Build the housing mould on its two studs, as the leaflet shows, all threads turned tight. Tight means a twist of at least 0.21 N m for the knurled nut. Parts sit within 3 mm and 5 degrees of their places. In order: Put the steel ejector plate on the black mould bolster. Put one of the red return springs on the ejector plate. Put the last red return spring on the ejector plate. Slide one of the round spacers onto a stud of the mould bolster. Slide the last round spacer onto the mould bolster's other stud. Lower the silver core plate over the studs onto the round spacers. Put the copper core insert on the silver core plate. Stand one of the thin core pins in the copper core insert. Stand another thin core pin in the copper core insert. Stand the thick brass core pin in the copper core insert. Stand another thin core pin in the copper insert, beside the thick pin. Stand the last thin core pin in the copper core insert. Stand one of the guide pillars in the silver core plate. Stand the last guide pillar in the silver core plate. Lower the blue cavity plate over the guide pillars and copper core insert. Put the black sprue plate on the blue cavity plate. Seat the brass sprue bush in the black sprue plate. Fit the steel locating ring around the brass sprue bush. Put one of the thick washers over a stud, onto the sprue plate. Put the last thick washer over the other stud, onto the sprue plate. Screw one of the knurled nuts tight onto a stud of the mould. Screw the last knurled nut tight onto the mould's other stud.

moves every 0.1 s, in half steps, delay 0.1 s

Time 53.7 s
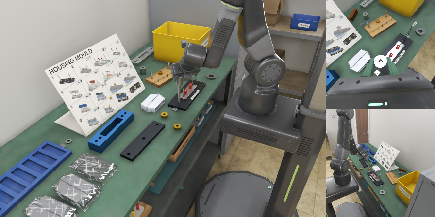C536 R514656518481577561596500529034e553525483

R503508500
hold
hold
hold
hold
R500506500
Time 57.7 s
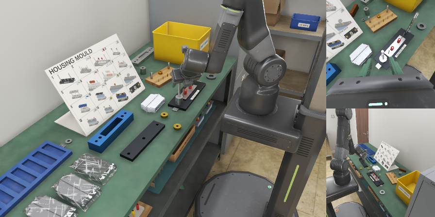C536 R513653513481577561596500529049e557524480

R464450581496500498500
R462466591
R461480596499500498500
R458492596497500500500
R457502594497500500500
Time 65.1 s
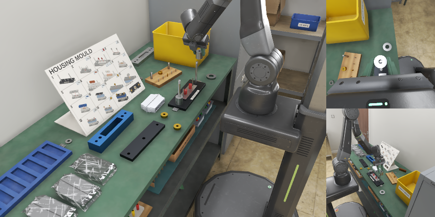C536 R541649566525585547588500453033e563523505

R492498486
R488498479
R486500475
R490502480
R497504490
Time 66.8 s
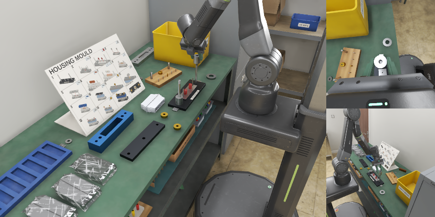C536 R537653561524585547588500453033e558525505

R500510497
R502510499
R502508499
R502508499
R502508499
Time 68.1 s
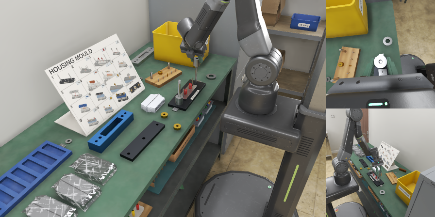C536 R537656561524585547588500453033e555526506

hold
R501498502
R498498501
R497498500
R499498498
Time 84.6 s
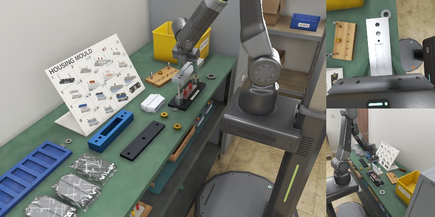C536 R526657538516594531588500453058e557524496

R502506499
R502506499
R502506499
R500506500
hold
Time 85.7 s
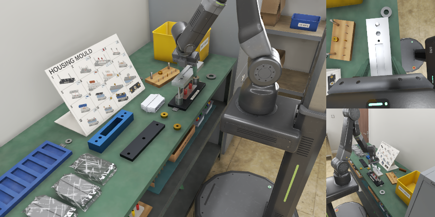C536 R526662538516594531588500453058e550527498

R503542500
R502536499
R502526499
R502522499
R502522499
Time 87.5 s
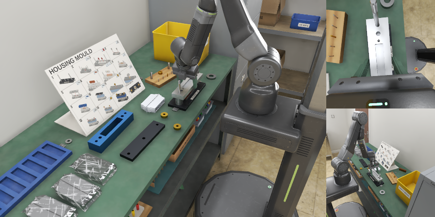C536 R526677538516594530588500453072e536535503

R500494500
R500486497
R496476495500500500463
R489462496
R475456507
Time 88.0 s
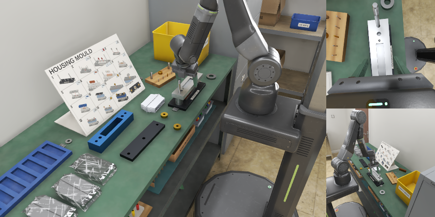C536 R524672538516594530588500453072e541531500

R453462531498498501500
R438474554496496501500
R428482567491490505500
R426488571485486507500
R427494572482484509500
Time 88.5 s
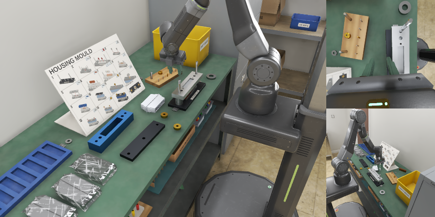C536 R507665552511596524591499459035e541532507

R424500572480480510500
R423504570479480509500
R425508569478480507500
R425512566479478506500
R424514565479478506500
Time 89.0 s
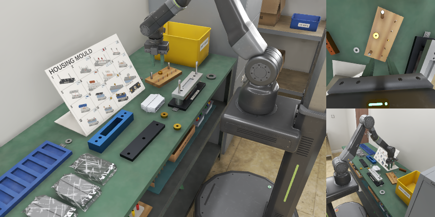C536 R485667571502600505597500477035e532543523

R423518560478480504500
R422522559478482504500
R419524556481484505500
R418524554484486502500
R415526551491492502500
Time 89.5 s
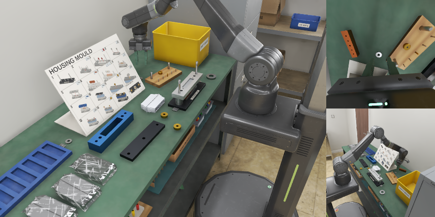C536 R463673587500599485600499494035e518566539

R416528545497496502500
R424524536498498501500
R440520527
R460514516
R478506507
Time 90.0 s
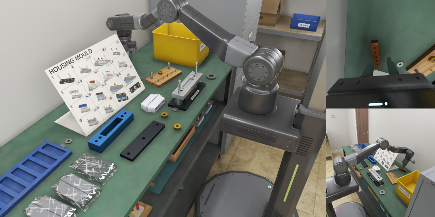C536 R445680597500598483600499496035e507590545

R491500502
hold
hold
R500506497
R499516496500500503500
R499526493
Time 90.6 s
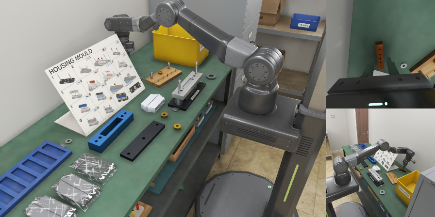C536 R443681597500599483600500496035e506593545

R499528493
R499524493
R501516494
hold
hold
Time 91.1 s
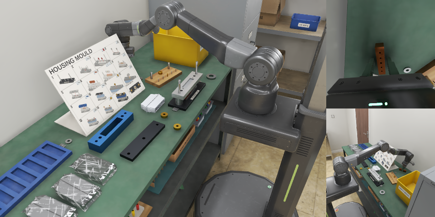C536 R443688596499598483600500496035e506595545

R502498499500500500465
hold
hold
hold
hold
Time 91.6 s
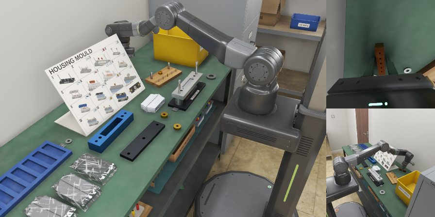C536 R443688596499598482600500496021e506595545

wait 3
R500496497
R503488498
R508478497
R528466493
R551460488
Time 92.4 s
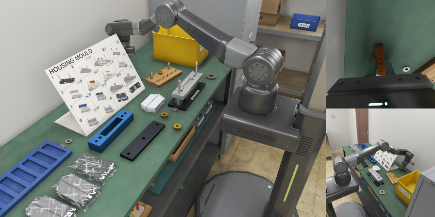C536 R445685595499598483600500496021e507590545

R570452479500504500500
R581452470500508500500
R586454463500510500500
R585458459500512500500
R581462452500514500500
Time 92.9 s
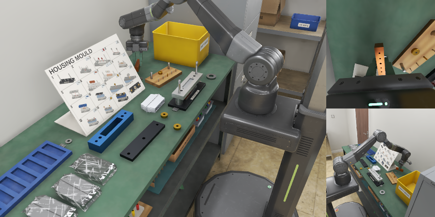C536 R467673587497599483599501488021e520563540

R581466447499516498500
R580468443499516498500
R577472440500516500500
R575476436500516500500
R574480432499516498500
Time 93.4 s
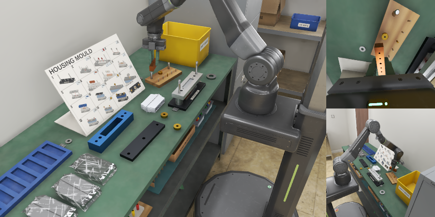C536 R488666571494598484596501473021e535544529

R573484431499516498500
R573488431500516500500
R573494431500516500500
R573498431499514498500
R573504431499512498500
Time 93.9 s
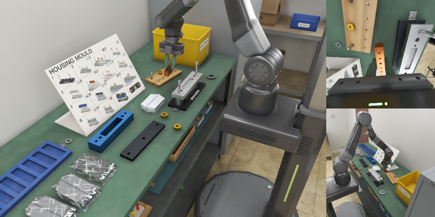C536 R508665552492598485591501458021e548532518

R572508433500512500500
R564510442500508500500
R554508455
R538506470
R524504482
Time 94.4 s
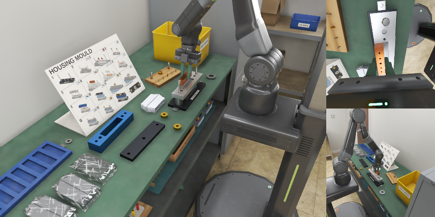C536 R524668539491598485588501453021e554528512

R511502491
hold
hold
hold
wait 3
R502498499498500497500
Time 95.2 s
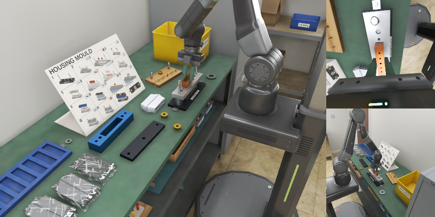C536 R525669538491598485588501453021e554528512

R503498498491502489500
R502500499490502490500
R502504499
R502502499
R502500499
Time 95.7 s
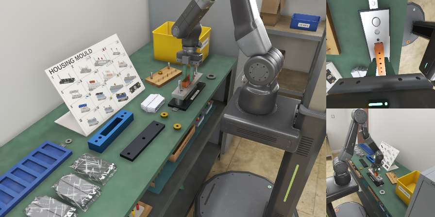C536 R525670537497598480588493453021e551529515

R501498502
R500498503502500499500
R500498503
R500498500504500502500
R502500499507500505500
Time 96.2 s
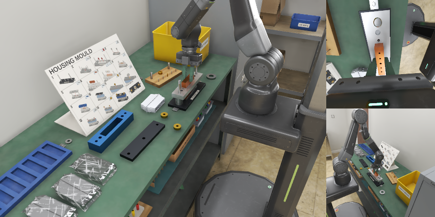C536 R525670538497598481588494453021e551530515

R503500498506500508500
R503500498505500506500
R503502498502500503500
R503504498
R503506498
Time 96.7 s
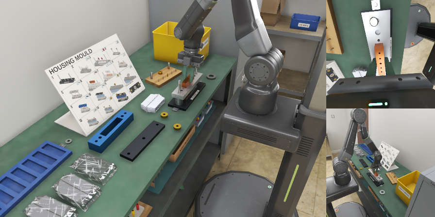C536 R525671538492599485588500453021e552529514

R503510498
R503512498
R502514499
R502516499
R502516499
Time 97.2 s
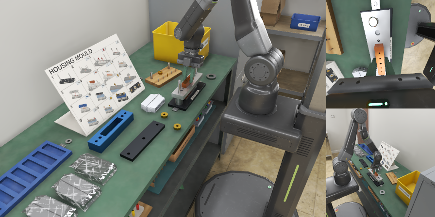C536 R525672538492599485588500453021e551529514

R503518498
R503518498
R503518498
R500498500500500500500
hold
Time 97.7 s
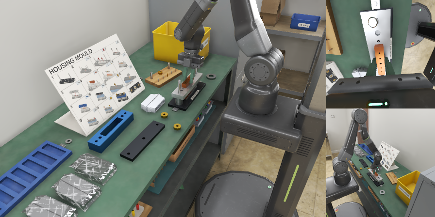C536 R525672538491598485588500453021e551529515

hold
R502498499
hold
hold
R502500499502500499514
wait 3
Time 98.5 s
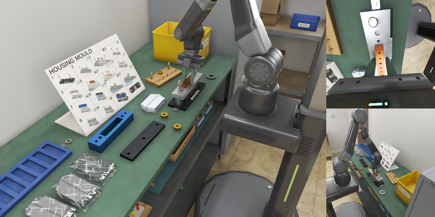C536 R525672538492599485588500453035e551529515

hold
hold
R503494500
R503484500
R501474504500500500481
R495466509
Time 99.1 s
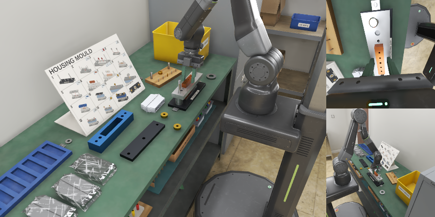C536 R525670538492599485588500453035e554528513

R478466520
R453478537503500498500
R431494549506500495500
R419514556511500494500
R419528558513500495500
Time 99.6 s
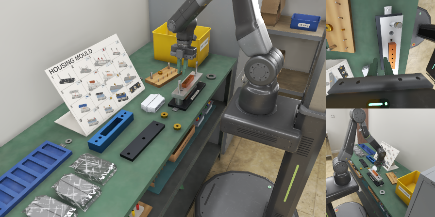C536 R513665547495599489588499453016e548531515

R423540558515500493500
R431546554513500495500
R440544547510500497500
R452534535506500498500
R467522523
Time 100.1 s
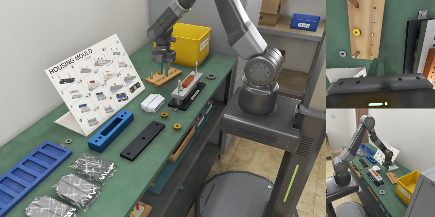C536 R494676562500600499588499453016e531544523

R481512512
R495506504
R500500500
hold
hold
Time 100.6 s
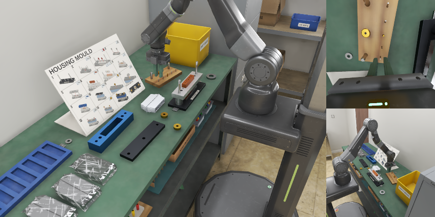C536 R490678565500600500588499453016e529546524

R500506497
R500514497501498502500
R500524497
R500528497
R502524499
R502514499
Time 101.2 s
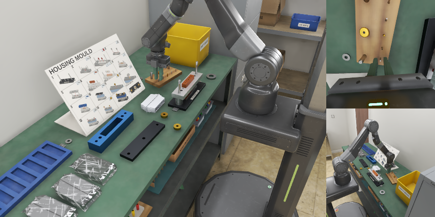C536 R490684564500600500589500453016e525549525

R502506499
hold
hold
R502498499500500500484
hold
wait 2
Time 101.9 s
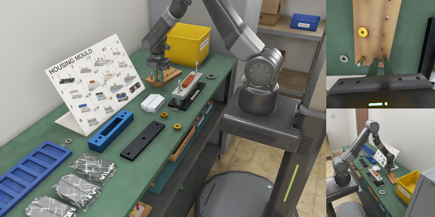C536 R490686564500600500589500453015e525550526

hold
hold
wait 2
R502492499
R502482499
R506472495
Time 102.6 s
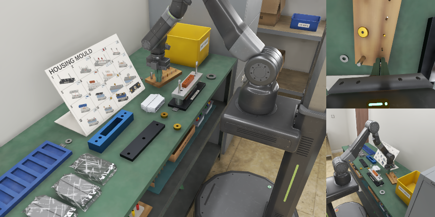C536 R490684564500600500589500453003e526549525

R515464486
R529456469
R546450449
R558448437
R563446431
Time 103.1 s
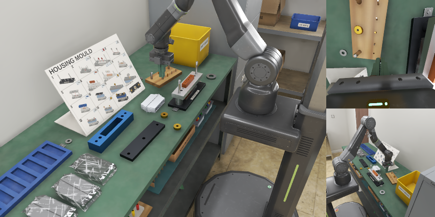C536 R498673556500600500588501453003e537537516

R566448428
R569454426
R567468430
R560486438
R549498452
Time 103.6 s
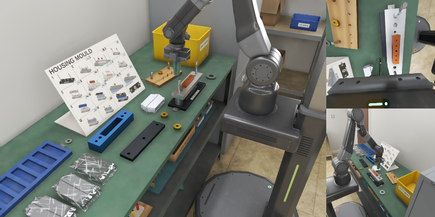C536 R515662537499600501588501453003e555525503

R534502469
R519504485
R508502494
hold
hold
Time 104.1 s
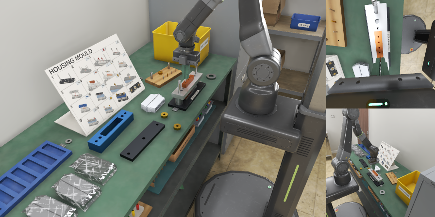C536 R522663531500600500589500453003e558524500

hold
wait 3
R500502500
R498506501500502500500
R498508501
R500508500
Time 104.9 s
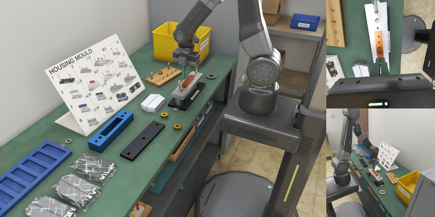C536 R521664531500600500588500453003e556525501

R502508499
R502510499
R502510499
R500510500
R500508500
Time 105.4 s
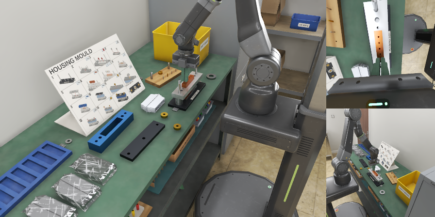C536 R521667531500600500588500453003e553526502

R502508499
R502508499
hold
R500500500
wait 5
R502500499500500500514
hold
hold
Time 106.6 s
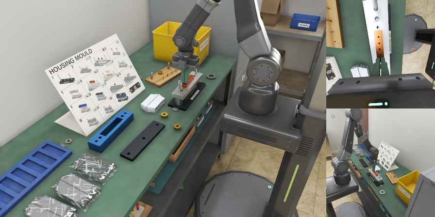C536 R521668531500600500588500453003e552526502

hold
hold
hold
R501496502
R501488502
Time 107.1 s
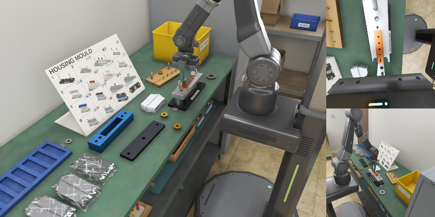C536 R521668531500600500588500453017e552526502

R500476500
R498464504
R490462516
R472474539
R460492559
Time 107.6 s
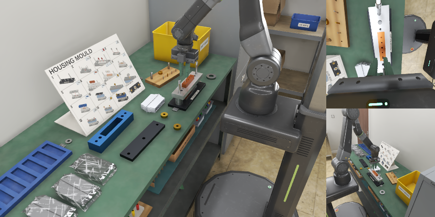C536 R518660535500600500588500453017e558524502

R453510573
R452526578
R455540576
R457548572
R459550570
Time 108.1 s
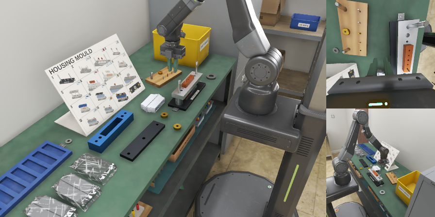C536 R505668556500600500588499453017e542534516

R461546566
R466538557
R473530544
R482518529
R488508517
